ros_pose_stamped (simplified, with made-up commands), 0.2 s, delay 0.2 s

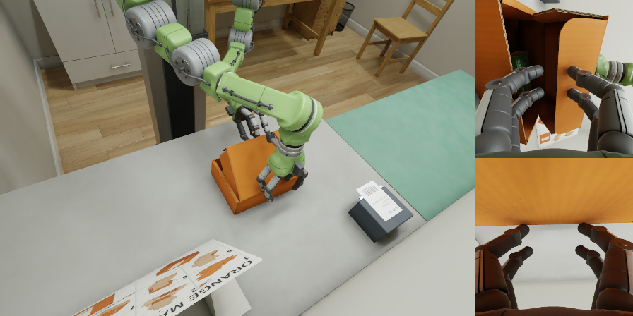R 671 5 948, 13 0 -99, 2 100 0, 65, tips 19 -41 146, 18 41 147, -18 40 147, -18 -41 147. L 506 35 978, 98 -1 -18, 18 0 98, 31, tips 18 25 146, 18 -22 146, -18 -22 146, -18 28 146. Base. Camera 910 -346 1554, -49 38 -78, 49 86 11
right_pose: {position: {x: 0.6708, y: 0.0048, z: 0.9484}, orientation: {x: 0.011, y: 0.998, z: 0.002, w: 0.063}}
right_gripper: {position: 0.0653}
right_thumb: {thumb_x: 0.0187, thumb_y: -0.0405, thumb_z: 0.1461}
right_index: {index_x: 0.0184, index_y: 0.0407, index_z: 0.1469}
right_middle: {middle_x: -0.0184, middle_y: 0.0405, middle_z: 0.1466}
right_ring: {ring_x: -0.0184, ring_y: -0.0407, ring_z: 0.1468}
left_pose: {position: {x: 0.5065, y: 0.0354, z: 0.9778}, orientation: {x: 0.546, y: 0.542, z: 0.451, w: 0.453}}
left_gripper: {position: 0.0313}
left_thumb: {thumb_x: 0.0184, thumb_y: 0.0251, thumb_z: 0.1465}
left_index: {index_x: 0.0184, index_y: -0.0222, index_z: 0.1459}
left_middle: {middle_x: -0.0184, middle_y: -0.0223, middle_z: 0.1461}
left_ring: {ring_x: -0.0184, ring_y: 0.0281, ring_z: 0.1462}
base: {forward: 0.0000, left: 0.0000, turn_left: 0.000}

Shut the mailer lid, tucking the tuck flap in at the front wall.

right_pose: {position: {x: 0.6696, y: 0.0047, z: 0.9441}, orientation: {x: 0.009, y: 0.998, z: -0.002, w: 0.061}}
right_gripper: {position: 0.0659}
right_thumb: {thumb_x: 0.0187, thumb_y: -0.0406, thumb_z: 0.1460}
right_index: {index_x: 0.0184, index_y: 0.0418, index_z: 0.1467}
right_middle: {middle_x: -0.0184, middle_y: 0.0408, middle_z: 0.1466}
right_ring: {ring_x: -0.0184, ring_y: -0.0406, ring_z: 0.1468}
left_pose: {position: {x: 0.5064, y: 0.0337, z: 0.9781}, orientation: {x: 0.593, y: 0.585, z: 0.388, w: 0.393}}
left_gripper: {position: 0.0000}
left_thumb: {thumb_x: 0.0184, thumb_y: 0.0027, thumb_z: 0.1387}
left_index: {index_x: 0.0184, index_y: 0.0061, index_z: 0.1344}
left_middle: {middle_x: -0.0184, middle_y: 0.0066, middle_z: 0.1345}
left_ring: {ring_x: -0.0184, ring_y: -0.0027, ring_z: 0.1355}
base: {forward: 0.0001, left: 0.0000, turn_left: 0.000}
